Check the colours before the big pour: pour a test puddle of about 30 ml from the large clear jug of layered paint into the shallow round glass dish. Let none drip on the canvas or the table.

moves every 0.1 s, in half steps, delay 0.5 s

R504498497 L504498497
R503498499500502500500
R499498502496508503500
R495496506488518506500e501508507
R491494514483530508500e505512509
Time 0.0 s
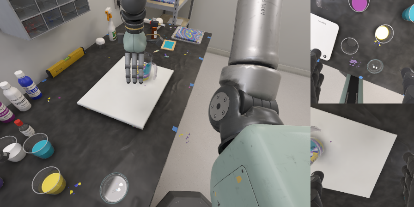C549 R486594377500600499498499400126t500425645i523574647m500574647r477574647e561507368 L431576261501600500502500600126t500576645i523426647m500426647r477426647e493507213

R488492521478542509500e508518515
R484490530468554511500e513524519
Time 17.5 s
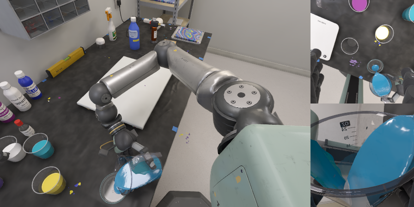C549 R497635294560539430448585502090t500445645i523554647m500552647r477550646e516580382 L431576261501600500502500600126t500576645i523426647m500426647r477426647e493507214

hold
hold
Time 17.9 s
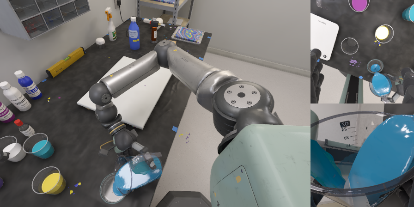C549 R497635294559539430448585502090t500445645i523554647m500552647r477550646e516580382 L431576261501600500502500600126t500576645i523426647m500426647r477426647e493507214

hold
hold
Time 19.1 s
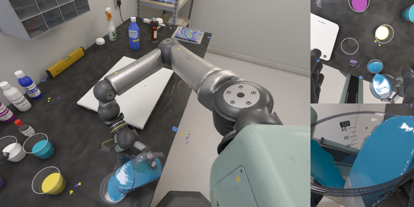C549 R497635294553543427434575497090t500445645i523554647m500552647r477550646e521578385 L431576261501600500502500600126t500576645i523426647m500426647r477426647e493507214

hold
R502496496498502504500
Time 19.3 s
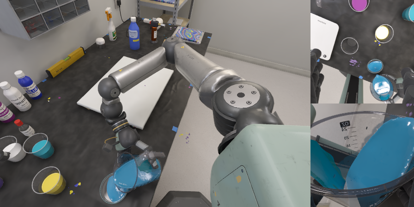C549 R496635294549544425428570494090t500445645i523554647m500552646r477550646e524577386 L431576261501600500502500600126t500576645i523426647m500426647r477426647e493507214

hold
R503496499498500504500
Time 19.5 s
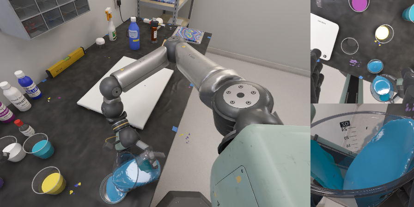C549 R496635294548545424426567493090t500445645i523554647m500552646r477550646e525577386 L431576261501600500502500600126t500576645i523426647m500426647r477426647e493507214

hold
R501498498500500504500
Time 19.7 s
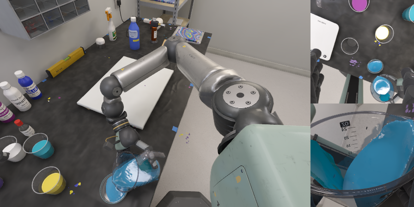C549 R496635294548545424426567493090t500445645i523554647m500552646r477550646e525577386 L431576261501600500502500600126t500576645i523426647m500426647r477426647e493507214

R501498498500500504500
R501496498498500504500
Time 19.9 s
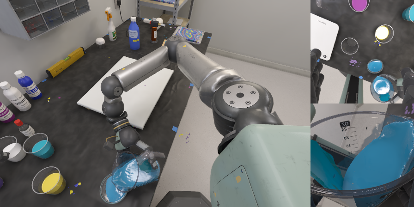C549 R496635293546545423425566493090t500445645i523554647m500552646r477550646e526577387 L431576261501600500502500600126t500576645i523426647m500426647r477426647e493507214

R501496498498500504500
R501496498498500504500
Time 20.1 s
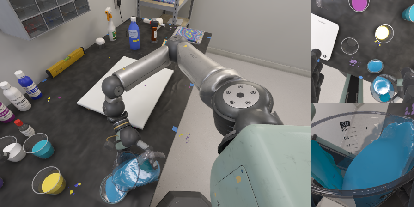C549 R496635294546545423424565492090t500445645i523554647m500552646r477550646e526577387 L431576261501600500502500600126t500576645i523426647m500426647r477426647e493507214

R503496499498500504500
hold
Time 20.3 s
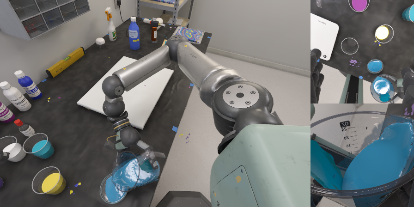C549 R496635294545545423423563492090t500445645i523554647m500552646r477550646e526577387 L431576261501600500502500600126t500576645i523426647m500426647r477426647e493507214

R501498498498500504500
hold
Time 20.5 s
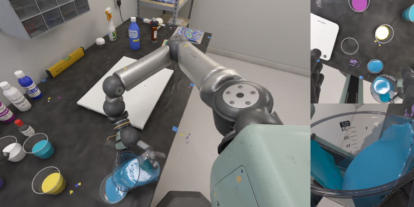C549 R495635293545545423422562491090t500445645i523554647m500552646r477550646e527576387 L431576261501600500502500600126t500576645i523426647m500426647r477426647e493507214

R501496498500500504500
R502496496500500504500
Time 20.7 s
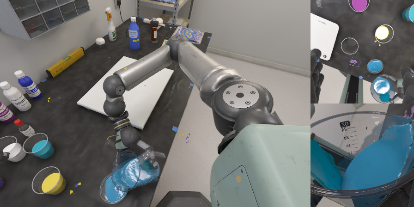C549 R496635293544545423422561491090t500445645i523554647m500552646r477550646e527576387 L431576261501600500502500600126t500576645i523426647m500426647r477426647e493507214

R502496496498500504500
hold
